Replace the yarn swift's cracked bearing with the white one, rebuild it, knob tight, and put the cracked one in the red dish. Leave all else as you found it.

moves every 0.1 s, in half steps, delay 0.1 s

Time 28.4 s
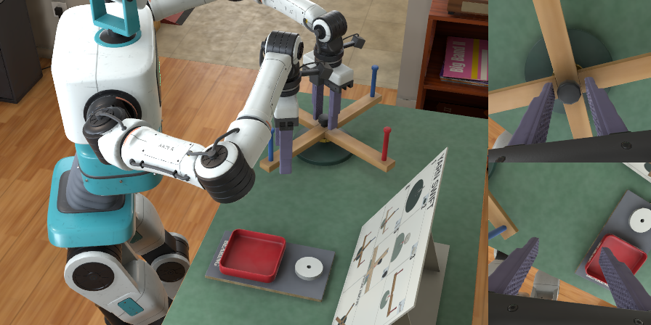C539 R521750561500600500507500400085e494703493 L549776628500600500553500415043e495704680

L500498500500610500500
L500500500500608500500
L500500500500608500500
L500500500500610500500
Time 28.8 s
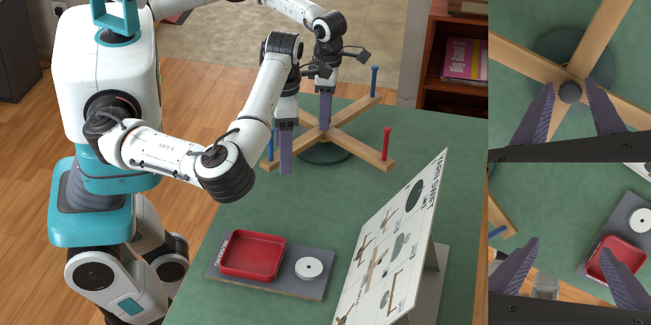C539 R521750561500600500507500400085e494703493 L549776628500600500463500407043e495705680

L500500500500610500500
L500500500500610500500
L500500500500610500500
L500500500500610500500
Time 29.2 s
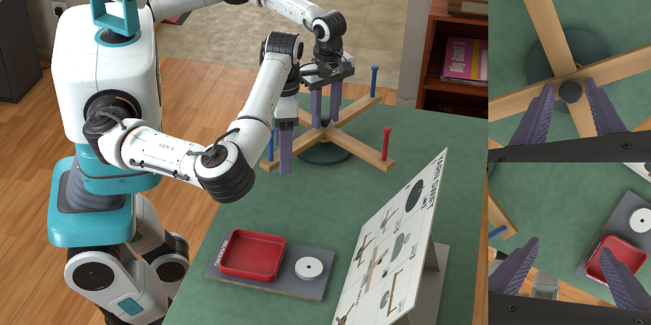C539 R521750561500600500507500400085e494703493 L549776628500600500410500456043e495707680

L500502500502610501500
L500500500502610501500
L500500500500608500500
L500500500500608500500
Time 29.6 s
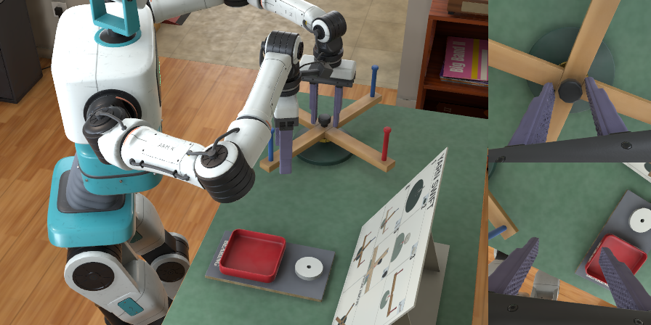C539 R521750561500600500507500400085e494703493 L549776628500600500412500547043e495709681

R500500500 L500500500500610500500
L500500500501610503500
L500500500502602501460
L501500498500564500460
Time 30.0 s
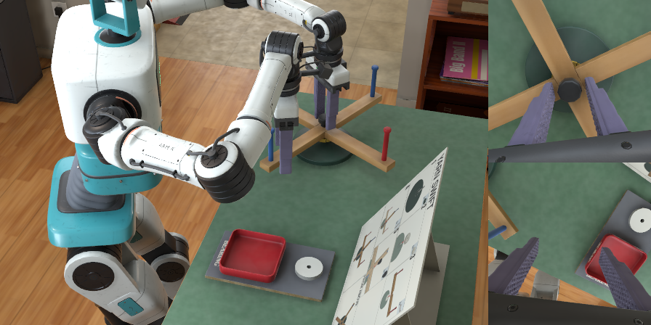C539 R521750561500600500507500400085e494703493 L549776628500600500474500597043e496710681

L500500500500522500460
hold
hold
L500500500500500500490
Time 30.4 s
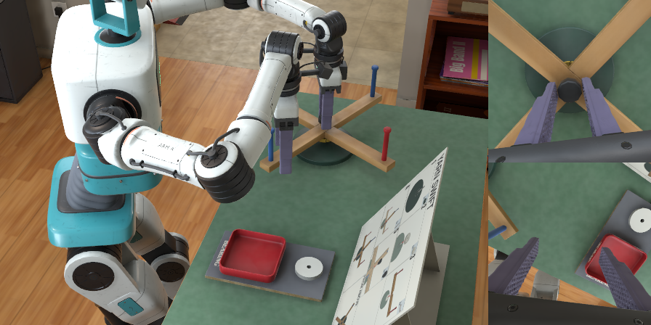C539 R521750561500600500507500400085e494703493 L549776628500600500493500600030e496711681

L500500500500492500490
L500500500500452500490
L500500500500412500500e498488499
L500500500500394500500
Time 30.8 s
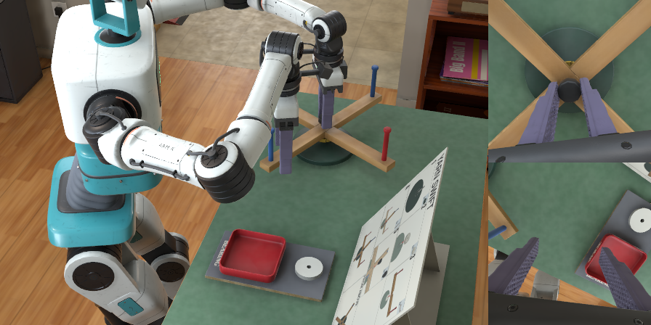C539 R521750561500600500507500400085e494703493 L549776628500600500469500595030e496709681

L500500500500390500500
L501500498500390500500
L501500498501390498500
L501500498501390498500
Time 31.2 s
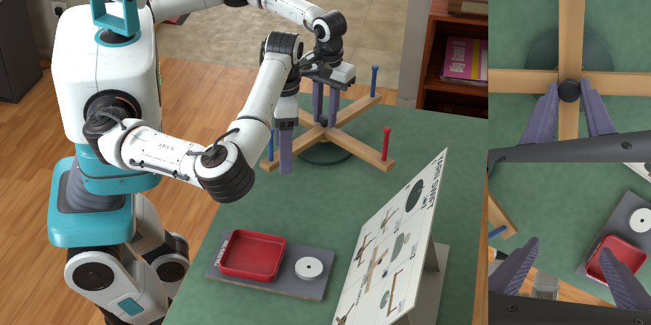C539 R521750561500600500507500400085e494703493 L549776628500600500409500541030e495708680

L501500498498390499500
L501500498498390499500
L503500499501390498500
L503500499501390498500
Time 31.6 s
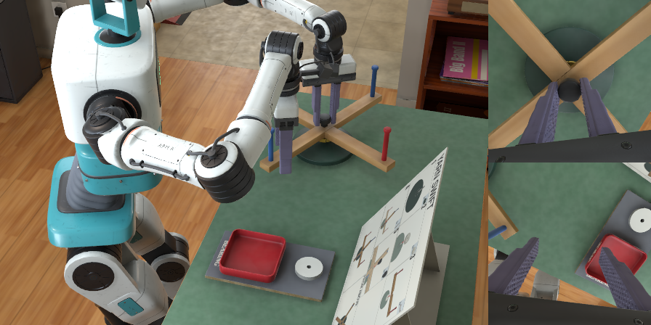C539 R521750561500600500507500400085e494703493 L548776628499600500405500469029e495707680

L503500499499390497500
L503500499499392497500e497484501
L503500499501392498500
L504500500501390498500
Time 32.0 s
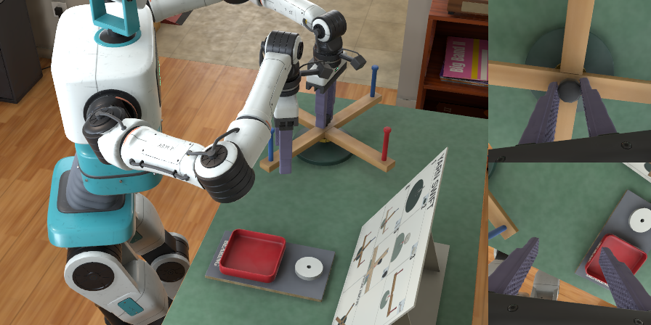C539 R521750561500600500507500400085e494703493 L548776628499600500468500405029e495705680

L504500500501390498500
L504500500501390498500
L504500502501390498500
L504500502501390498500
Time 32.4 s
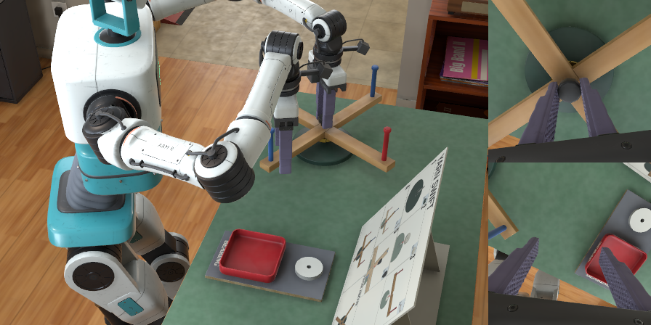C539 R521750561500600500507500400085e494703493 L548776628499600499550500413029e495703680

L504500502501390498500
L504500502503390499500
L504500502503390499500
L504500502500390500500
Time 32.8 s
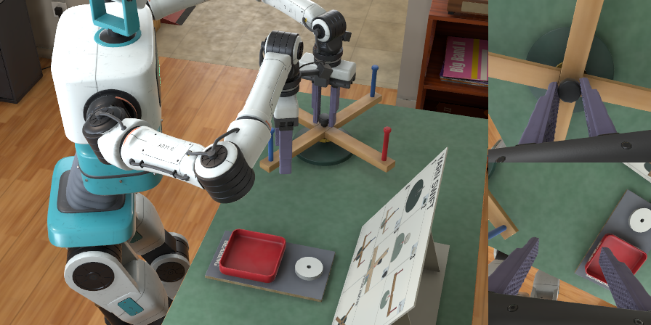C539 R521750561500600500507500400085e494703493 L549776628500600500598500479029e494701679

L501500503500396500500
L501500503500436500500
L501500503500478500500
hold
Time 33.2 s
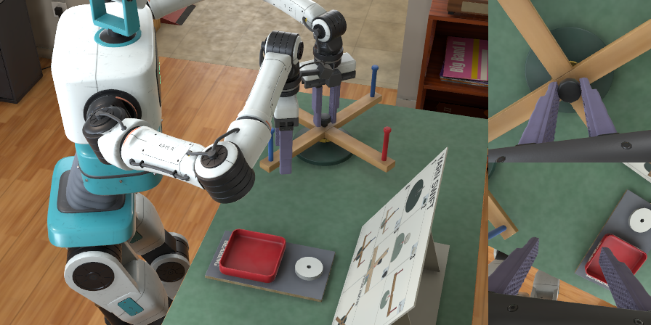C539 R521750561500600500507500400085e494703493 L549776628500600500593500537029e494699679

hold
L501500503502500501513
hold
hold
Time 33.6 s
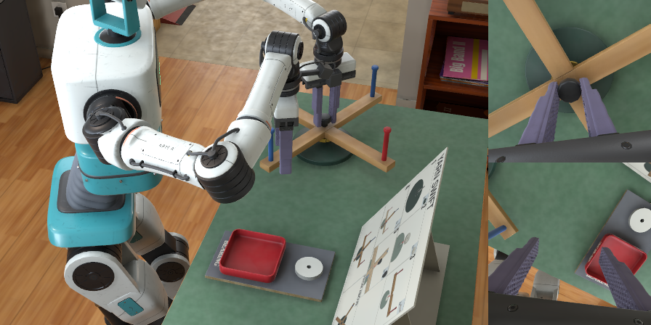C539 R521750561500600500507500400085e494703493 L549776628500600500592500538029e494700678

hold
hold
hold
L501500498500508500500
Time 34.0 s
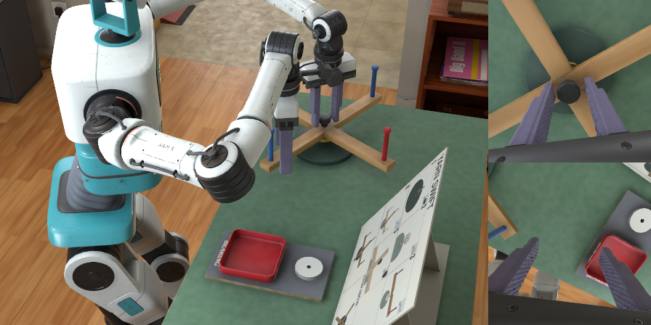C539 R521750561500600500507500400085e494703493 L549776628500600500592500538042e494700678

L501500498500548500500
L500500500500588500500
L499500502500606500500
L498500499500610500500
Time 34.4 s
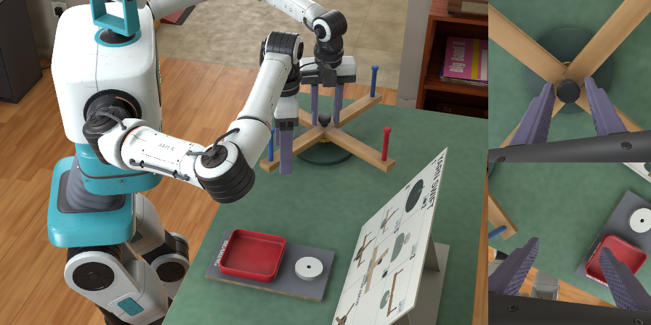C539 R521750561500600500507500400085e494703493 L549776628500600500599500483042e494701679

L498500499500610500500e501504503
L500500500500610500500
L502500501500610500500
L500502500500610500500
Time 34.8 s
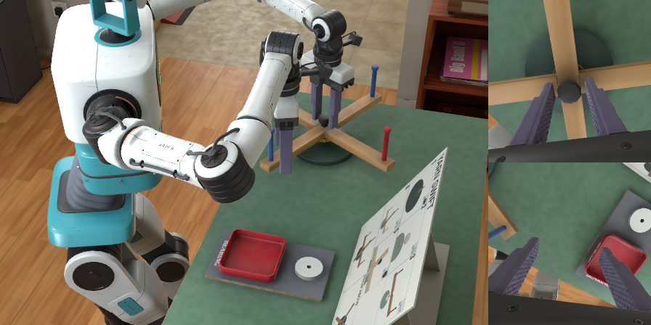C539 R521750561500600500507500400085e494703493 L549776628500600500553500415042e495703680

L500500500500610500500
L500500500500608500500
L500500500500608500500
L500500500500610500500
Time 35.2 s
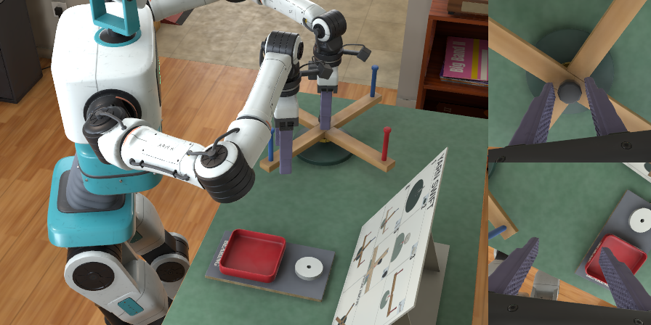C539 R521750561500600500507500400085e494703493 L549776628500600500473500404042e495705680

L500500500500610500500
L500500500500610500500
L500500500502610501500
L500500500502610501500
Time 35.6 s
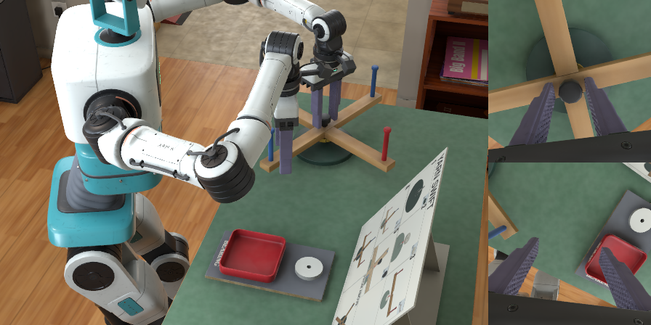C539 R521750561500600500507500400085e494703493 L549776628500600500410500456042e495707681

L500502500500610500500
L500500500500610500500
L500500500500608500500
L500500500500608500500
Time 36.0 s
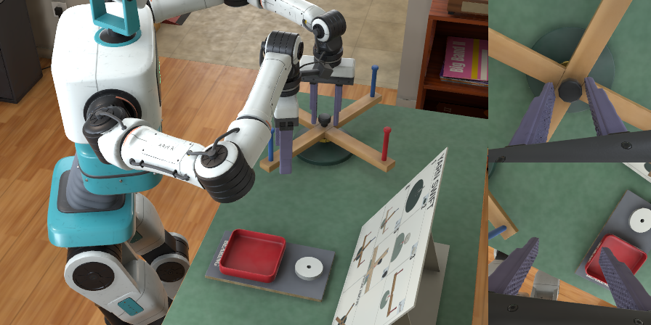C539 R521750561500600500507500400085e494703493 L549776628501600500404501527042e495709681

L500500500502610501500e502500496
L500500500502610501500
L499500497499610502500
L500500500499602502460
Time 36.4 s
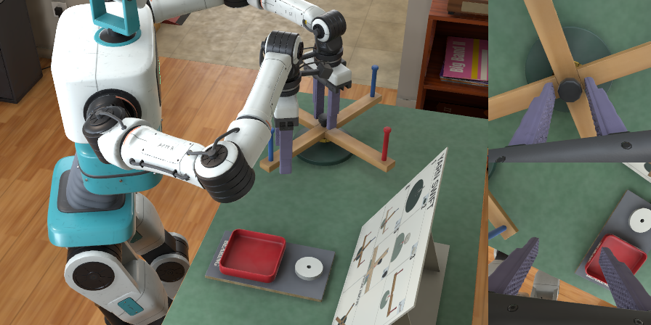C539 R521750561500600500507500400085e494703493 L549776628500600500465500594042e496710681

L500500500500564500460
L500500500501522498460
hold
L500500500500500500469
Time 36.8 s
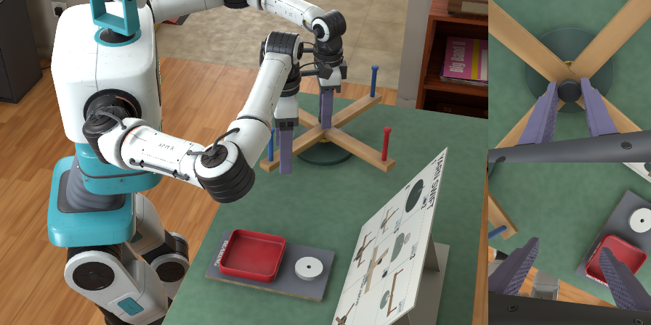C539 R521750561500600500507500400085e494703493 L549776628500600500493500600030e496710681

hold
L500500500500492500500
L500500500500454500500
L500500500500414500500
L500500500500396500500
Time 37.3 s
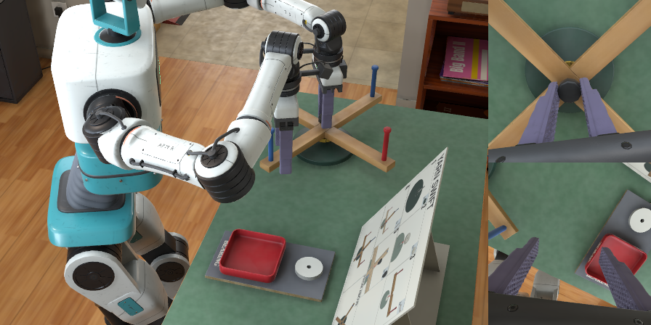C539 R521750561500600500507500400085e494703493 L549776628500600500478500598029e496710681

L500500500500392500500
L500500500500392500500e499488497
L501500498500392500500
L501500498500392500500
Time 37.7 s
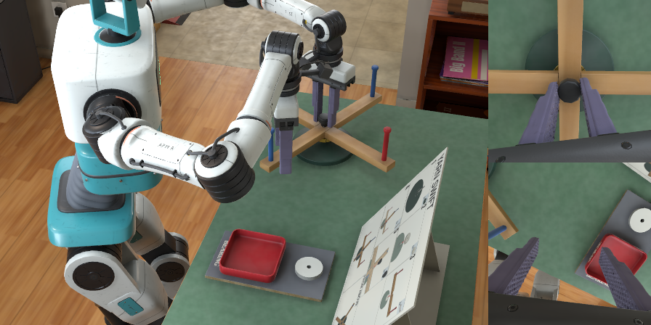C539 R521750561500600500507500400085e494703493 L549776628500600500414500552029e495709681

L503500499500392500500
L503500499500392500500
L503500499498392499500
L503500499499392497500
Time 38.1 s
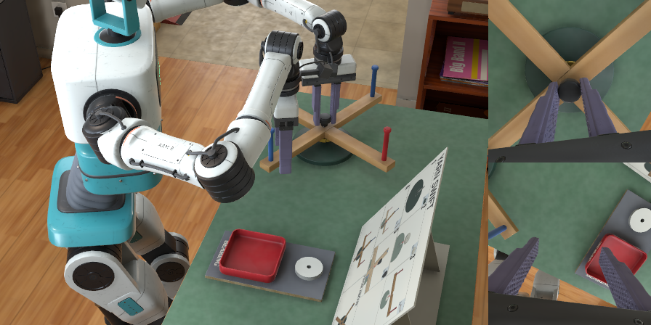C539 R521750561500600500507500400085e494703493 L549776628500600500404500472029e495707680

L503500499501392498500
L503500499500392500500
L503500499501392498500
L503500499501392498500e496484498
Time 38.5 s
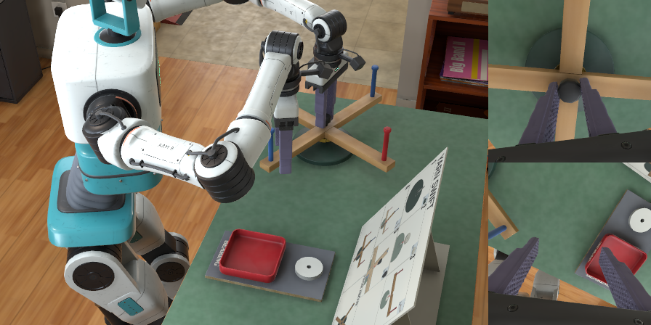C539 R521750561500600500507500400085e494703493 L548776628499600500464500407029e495706680

L503500499501392498500
L504500500501392498500
L504500502501392498500
L504500502501392498500
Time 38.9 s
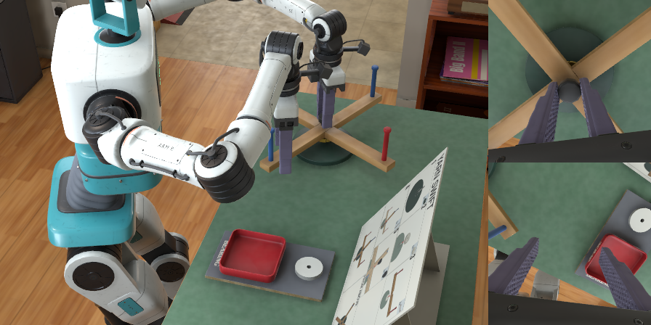C539 R521750561500600500507500400085e494703493 L548776628499600500544500410029e495703680

L504500502501392498500
L504500502501392498500
L502498501501400498500
L502496501501438498500
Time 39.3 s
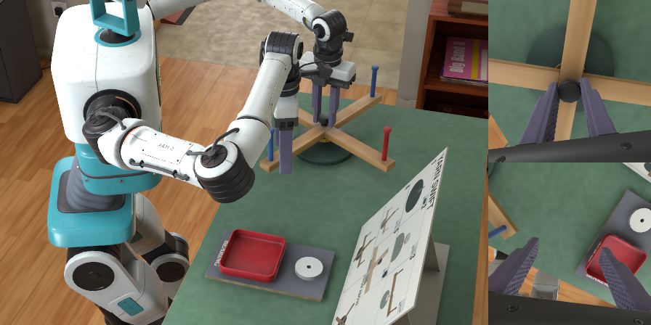C539 R521750561500600500507500400085e494703493 L549776628500600500596500471029e494701679

L502494501
hold
L502498501500500500500
hold
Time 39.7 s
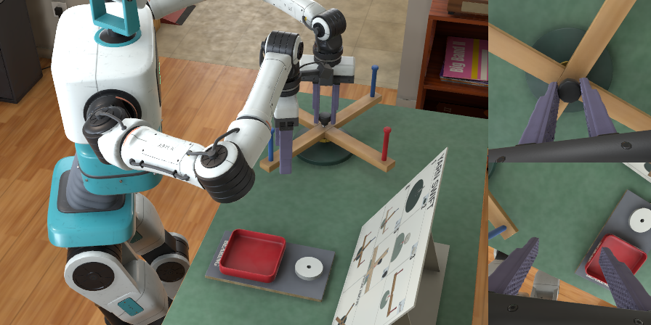C539 R521750561500600500507500400085e494703493 L549775628500600500599500488029e494701679

hold
L502492501
L501484503500502500500
L502476512500512500500
L499476522500528500500
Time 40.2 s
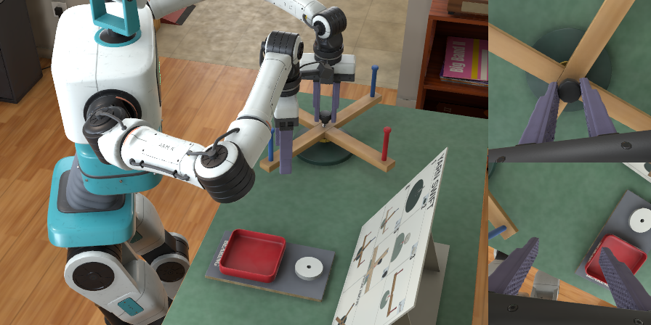C539 R521750561500600500507500400085e494703493 L549773628500600500599500486029e494699680

L499486543500556500500
L501498564502582501500
L501506574501596503500
L502510577499600502500
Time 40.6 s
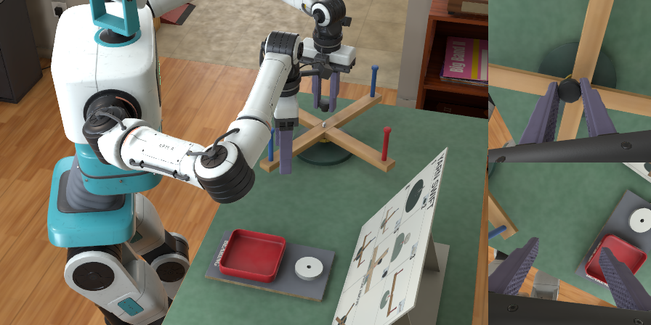C539 R521750561500600500507500400085e494703493 L549770637500600500586500449029e492700686

L502520575500598500500
L501534572500594500500e483518545
L500560561500580500500
L500580546502562501500
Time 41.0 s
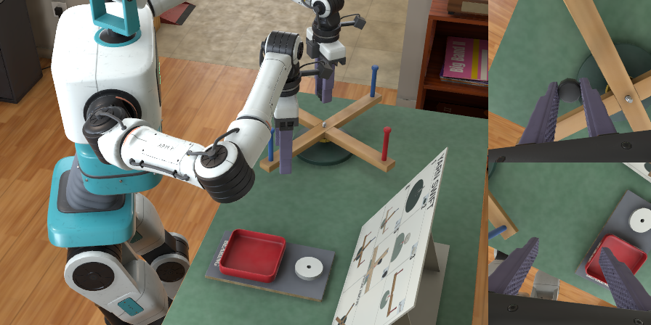C539 R521750561500600500507500400085e494703493 L549775654500600500529500404029e488704697

L502578527503536499500
L502562512501514498500
L499538502
L500518500
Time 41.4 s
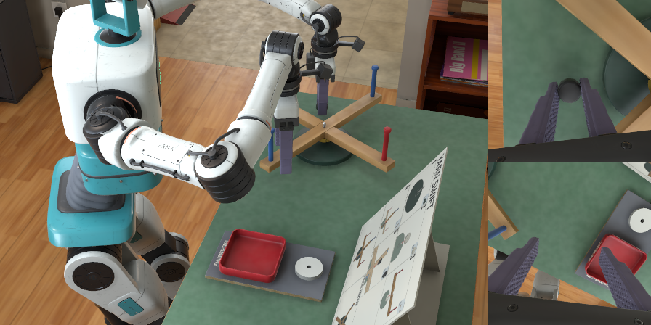C539 R521750561500600500507500400085e494703493 L549791660500600500499500400029e488712701

L500506500500500500500
L500502500
hold
hold
L501500498498502499526
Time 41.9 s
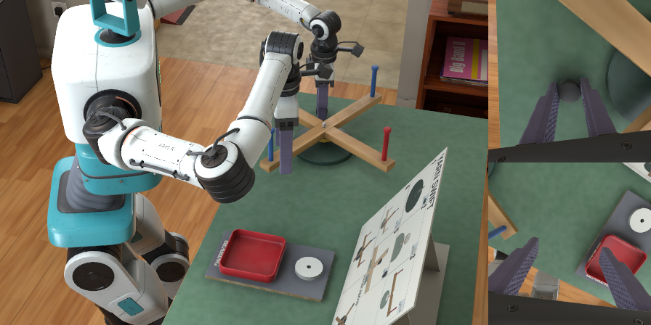C539 R521750561500600500507500400085e494703493 L549793660500600500499500400029e488713701

hold
L500500500500500500500
hold
hold
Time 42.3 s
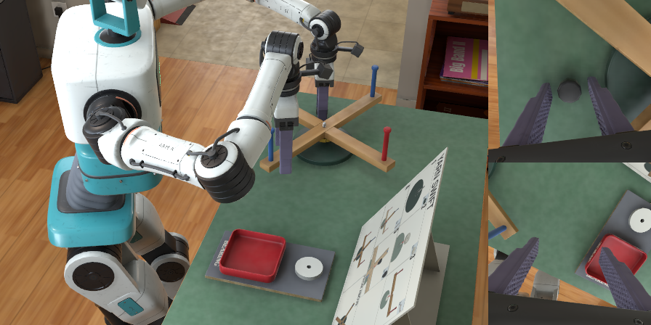C539 R521750561500600500507500400085e494703493 L549793660500600500498500400055e488713701

hold
L500492500
L500478500
L500456496
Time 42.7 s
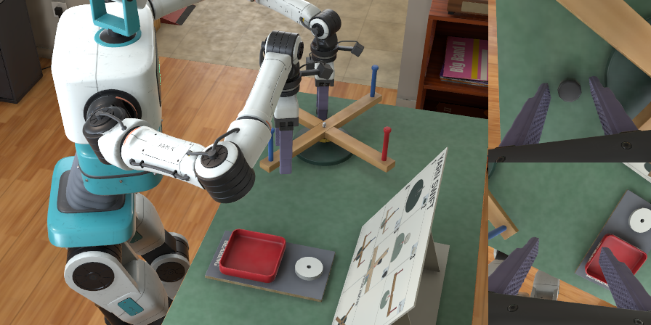C539 R521750561500600500507500400085e494703493 L549791660500600500498500400055e487712701

L498432488
L498424473
L498432454
L498452434502500501538
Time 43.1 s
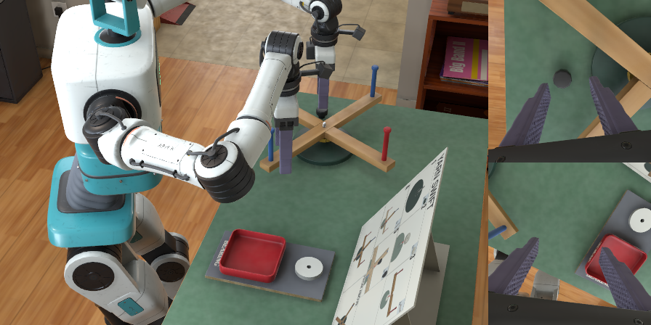C539 R521750561500600500507500400085e494703493 L549778656501600500498500400055e487707700

L498476419
L499492412
L499498412
L499498426
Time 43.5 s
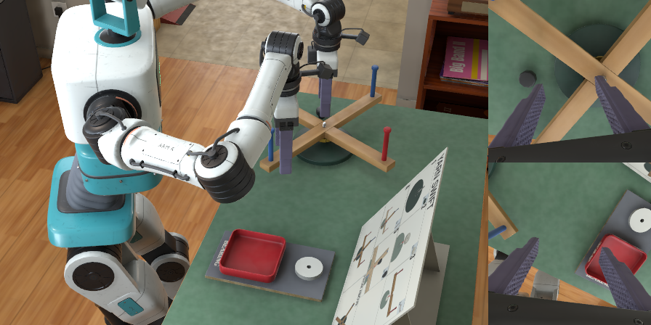C539 R521750561500600500507500400085e494703493 L549773636500600501498501400092e493703685

L499500447
L498500469498500499500
hold
hold
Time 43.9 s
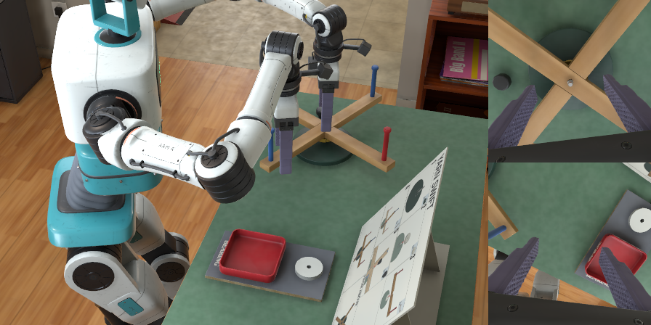C539 R521750561500600500507500400085e494703493 L549773628500600500498500400093e495703680

hold
L500514500
L500530500
L502546501
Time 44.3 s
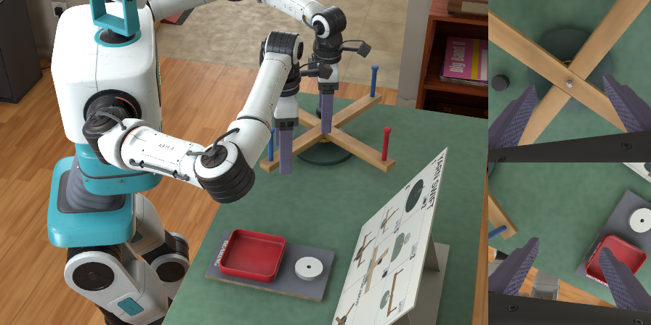C539 R521750561500600500507500400085e494703493 L549775628500600500498500400093e495704680

L500554500
L498544499
L500526500
hold
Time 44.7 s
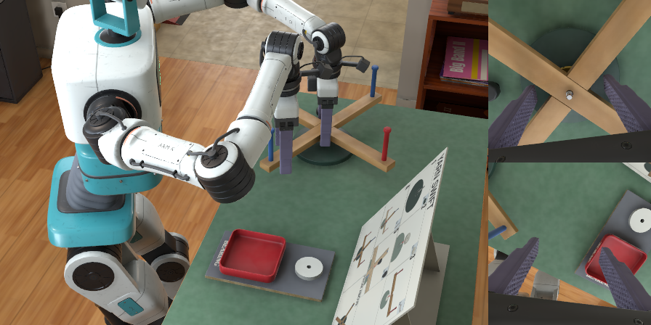C539 R521750561500600500507500400085e494703493 L549785628500600500498500400093e496709680

L500502500
L500500500500500500460e498490499
L500500500500500500460e498490499
L500500500500500500460
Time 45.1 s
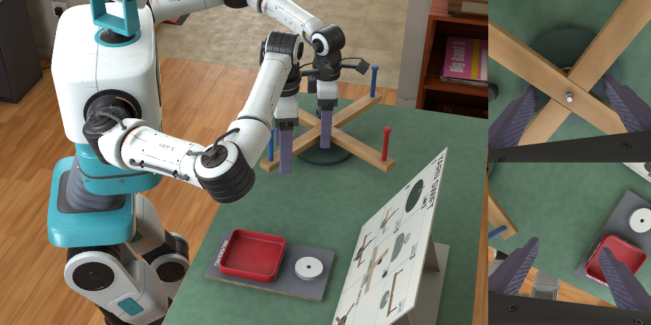C539 R521750561500600500507500400085e494703493 L549785628500600500498500400093e496709680

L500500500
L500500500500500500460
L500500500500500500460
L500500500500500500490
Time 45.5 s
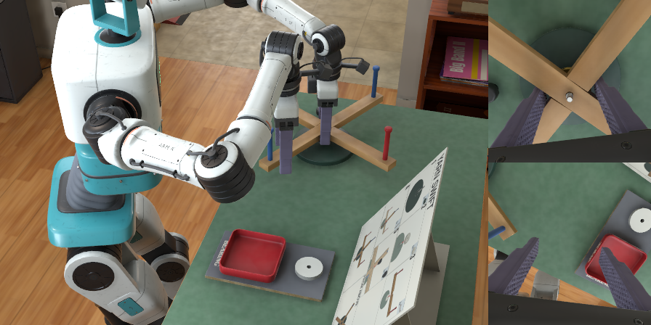C539 R521750561500600500507500400085e494703493 L549785628500600500498500400067e496708680

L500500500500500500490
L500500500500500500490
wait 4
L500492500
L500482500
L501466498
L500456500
